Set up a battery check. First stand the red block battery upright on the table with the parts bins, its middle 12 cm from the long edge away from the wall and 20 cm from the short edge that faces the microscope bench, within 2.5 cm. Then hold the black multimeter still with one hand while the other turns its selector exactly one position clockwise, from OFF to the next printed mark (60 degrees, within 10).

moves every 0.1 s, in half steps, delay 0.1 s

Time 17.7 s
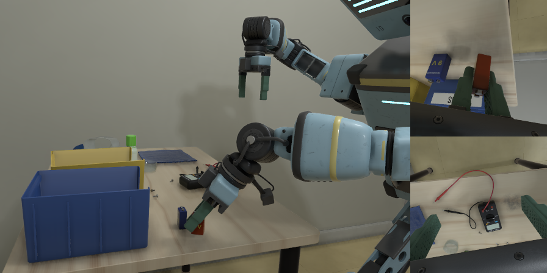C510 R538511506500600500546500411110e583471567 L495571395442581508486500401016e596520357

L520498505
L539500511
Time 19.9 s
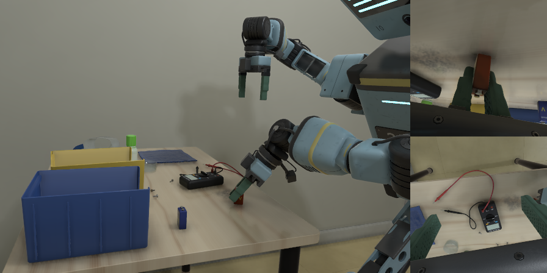C510 R538511506500600500546500411110e583471567 L520576448442581509485501401016e594531379

R472530484500498500500 L502494500
R455548476 L504476499
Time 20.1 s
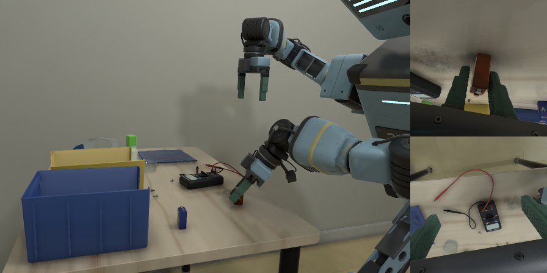C510 R537513505500600500546500411110e582471566 L520576448442581509485501401033e594531379

R443562470500498500500 L506450499e491472491
R438568466 L510422499e487458488
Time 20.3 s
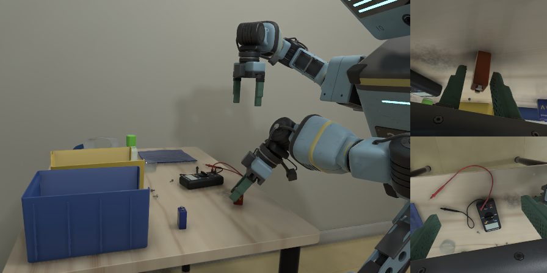C510 R532518503500600501547500412103e578469564 L521574448442581509485501401034e594530378

R436568466498496502500 L514414502508494499500e492464485
R434568465 L517440508531482498500
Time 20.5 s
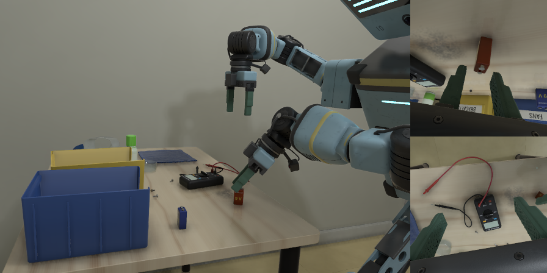C510 R525525499501600501548500412092e572467559 L522566448442581509485501401034e593526377

R434568465 L516472516549472496500
R434570465500498500500 L515494522559468496500
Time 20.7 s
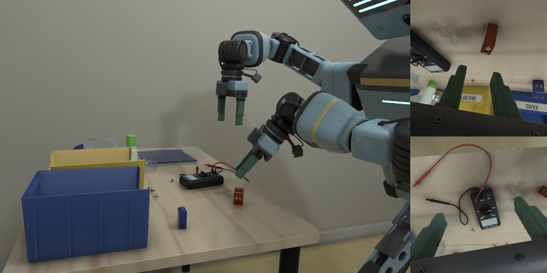C510 R520530496501600500549500413092e566466554 L523559449442580512489506401034e593525375

R436568467500496500500 L513502522559466496466
R436570467 L513502522561466496500
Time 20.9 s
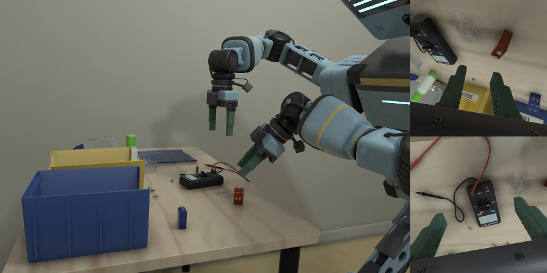C510 R511540491501600501550500414092e560465547 L526557451441577524503532405034e595531373

R441572470498498502500 L513500522561466496500e535570492
R455576476 L511502522559466496500e538570499
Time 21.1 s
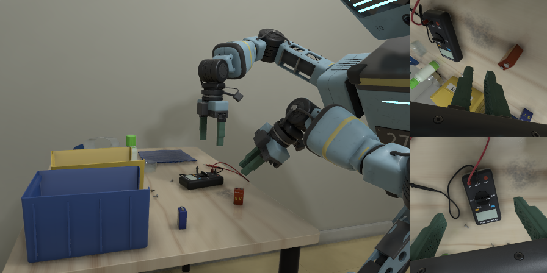C510 R504547487501600501551500414092e553467540 L527557454438571533516552416009e599539372

R470574486500498502500 L511500522559468496500e545574510
R485558494 L512498518559468498500e552576517
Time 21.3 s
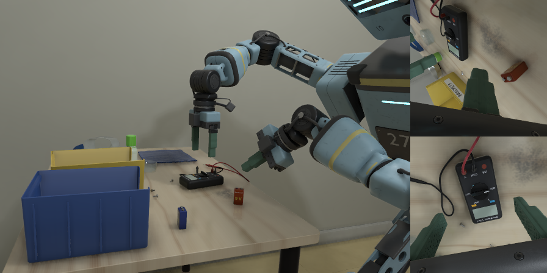C510 R499556484501600500552500415092e548470534 L528558456435564540527569433000e602546372

R494536497 L510498515553470497500e552568523
L509500511539478497500e539548523
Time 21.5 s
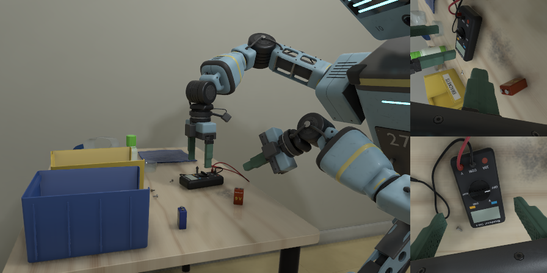C510 R497563483501600501553500415092e546472532 L530557458430556545535581453000e608555373

L505500509522488499500
R500500500 L501500504510494501500
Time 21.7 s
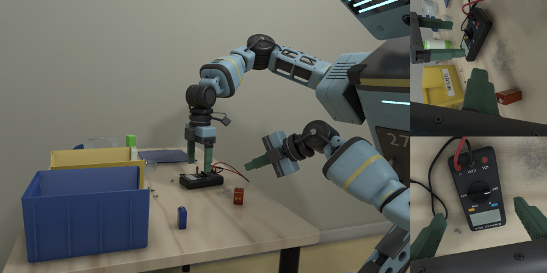C510 R497565483500600500553500415092e545473531 L530557459428551547539586467000e613560376

hold
L500500500500500500500
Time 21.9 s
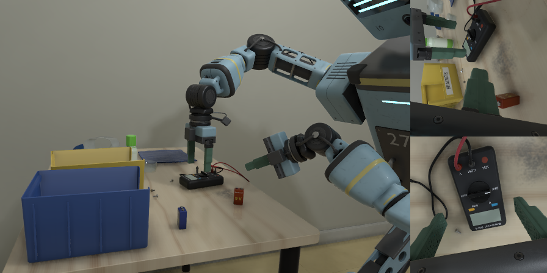C510 R497564483500600500553500415092e545473531 L531557460426547547540588474000e614562377

hold
R500504500
R500516498
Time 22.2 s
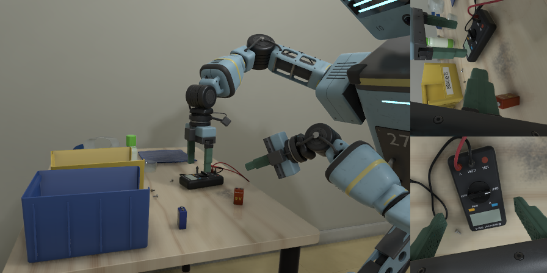C510 R497565483500600500553500415092e545473531 L531557460426547547540588475000e614562377

R501530496500500500496
R499542494
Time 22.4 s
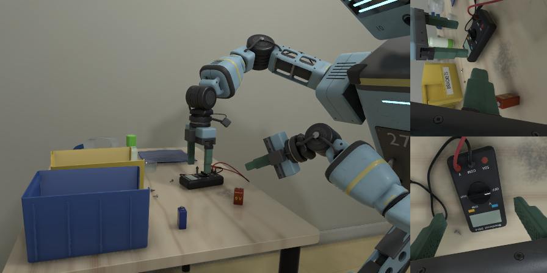C510 R497566483500600500553500415092e545474531 L531557460426547547540588475000e614562377

R499546494500498500496
R499538496
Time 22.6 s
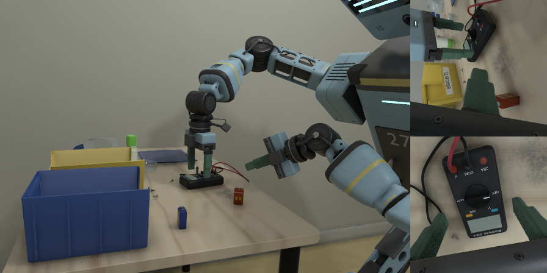C510 R497569483500600500553500415088e543475529 L531557460426547547540588474000e614562377

R498524498
R500510498
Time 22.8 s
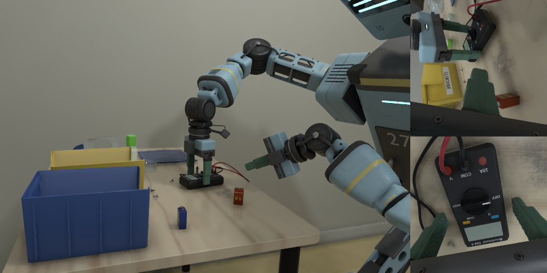C510 R496575482500600500553500416087e542478528 L531557460426547547540588474000e614562377

hold
hold
